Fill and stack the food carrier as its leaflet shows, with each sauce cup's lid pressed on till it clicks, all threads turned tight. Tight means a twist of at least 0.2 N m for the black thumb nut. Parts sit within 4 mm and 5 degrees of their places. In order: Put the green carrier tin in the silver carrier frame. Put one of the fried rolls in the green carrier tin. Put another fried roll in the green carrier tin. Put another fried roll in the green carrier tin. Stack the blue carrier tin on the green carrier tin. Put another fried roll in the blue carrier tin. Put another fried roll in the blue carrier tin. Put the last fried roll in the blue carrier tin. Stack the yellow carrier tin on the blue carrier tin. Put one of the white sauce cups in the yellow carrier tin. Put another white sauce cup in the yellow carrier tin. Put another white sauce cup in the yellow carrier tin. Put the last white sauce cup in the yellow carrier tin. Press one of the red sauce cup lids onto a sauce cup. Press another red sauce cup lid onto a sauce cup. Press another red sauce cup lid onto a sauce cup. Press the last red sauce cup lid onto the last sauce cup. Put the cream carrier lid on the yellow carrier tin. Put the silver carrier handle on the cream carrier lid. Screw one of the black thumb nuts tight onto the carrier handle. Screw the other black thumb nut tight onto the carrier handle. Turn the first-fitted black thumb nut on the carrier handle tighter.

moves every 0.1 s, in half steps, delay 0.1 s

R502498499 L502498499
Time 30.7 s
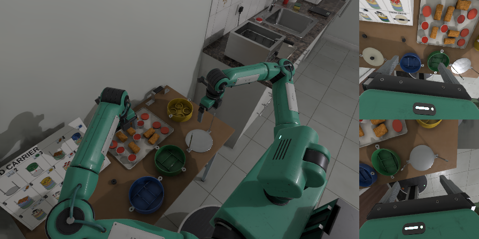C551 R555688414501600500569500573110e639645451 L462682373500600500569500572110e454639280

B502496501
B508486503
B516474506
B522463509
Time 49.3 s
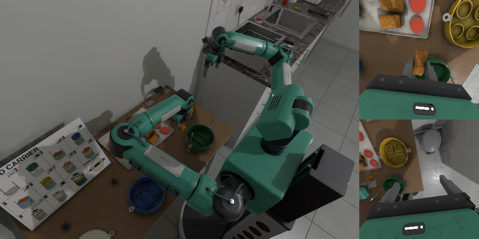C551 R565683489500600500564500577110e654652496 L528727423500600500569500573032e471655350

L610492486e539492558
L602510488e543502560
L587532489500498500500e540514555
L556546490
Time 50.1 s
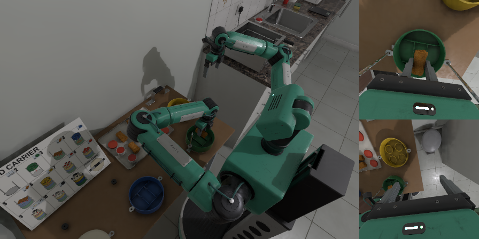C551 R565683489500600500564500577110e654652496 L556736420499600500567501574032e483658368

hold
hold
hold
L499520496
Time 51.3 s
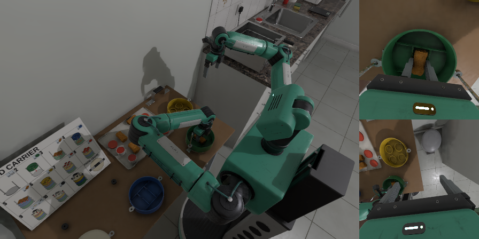C551 R565683489500600500564500577110e654652496 L556751420500600500567500574032e483667370

hold
L500498497500500500540
L500498497500500500540
L500498497500500500540
L500498497500500500525
hold
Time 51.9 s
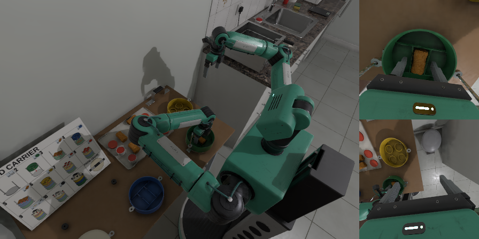C551 R565683489500600500564500577110e654652496 L556751420500600500567500574080e483667370

hold
L500494497
L500468497
L499436498
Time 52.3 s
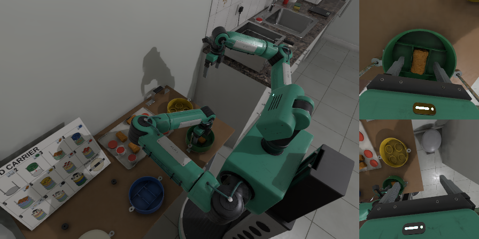C551 R565683489500600500564500577110e654652496 L556749420500600500567500574080e483666370

L490410497500498500500e490446480
L476398495e484440469
L449408496500496500500e471450452
L421430495500492500500
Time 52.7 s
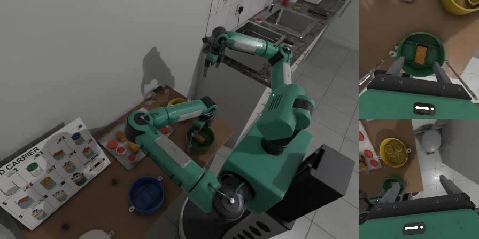C551 R565682489500600500564500577110e654652496 L550729420500600500566500575080e479654363

L400472494500490500500
L390506494500488500500
L390530494500488500500
L391540495500490500500
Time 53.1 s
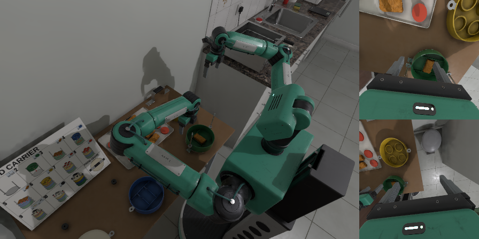C551 R565683489500600500564500577110e654652496 L527728419500600500559499580080e470655347

L392544494500490500500
L392544494501490502500e475526451
L394544493501490502500e480526457
L400540494500490500500e485528467
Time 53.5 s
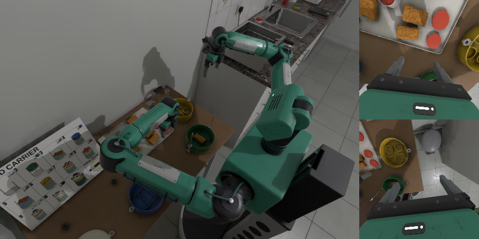C551 R565683489500600500564500577110e654652496 L503738418501600500553499585080e464662336

L418534495500492500500
L442524496501494502500
L469510496
hold
